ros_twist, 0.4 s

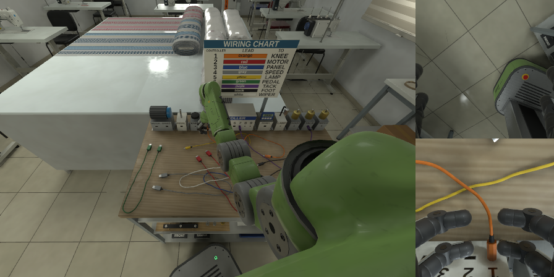R 612 -345 59, -1 0 -100, 48 87 0, 24, tips 18 -20 130, 18 20 130, -18 20 131, -18 -20 130. L 299 499 26, 0 0 -100, 38 -93 0, 126, tips 18 74 147, 18 -74 147, -18 -74 147, -18 74 147. Base. Head -30 50. Camera 101 -38 708, 56 -32 -76, -50 -87 0

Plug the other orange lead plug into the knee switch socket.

right_twist: {linear: {x: -0.167, y: -0.107, z: 0.011}, angular: {x: 0.01, y: -0.02, z: 0.71}}
right_gripper: {position: 0.024}
right_thumb: {thumb_x: 0.000, thumb_y: 0.000, thumb_z: 0.000}
right_index: {index_x: 0.000, index_y: 0.000, index_z: 0.000}
right_middle: {middle_x: 0.000, middle_y: 0.000, middle_z: 0.000}
right_ring: {ring_x: 0.000, ring_y: 0.000, ring_z: 0.000}
left_twist: {linear: {x: 0.000, y: 0.000, z: 0.000}, angular: {x: 0.00, y: 0.00, z: 0.00}}
left_gripper: {position: 0.126}
left_thumb: {thumb_x: 0.000, thumb_y: 0.000, thumb_z: 0.000}
left_index: {index_x: 0.000, index_y: 0.000, index_z: 0.000}
left_middle: {middle_x: 0.000, middle_y: 0.000, middle_z: 0.000}
left_ring: {ring_x: 0.000, ring_y: 0.000, ring_z: 0.000}
cmd_vel: {linear: {x: 0.000, y: 0.000}, angular: {z: 0.000}}
head: {pan: 0.00, tilt: 0.00}
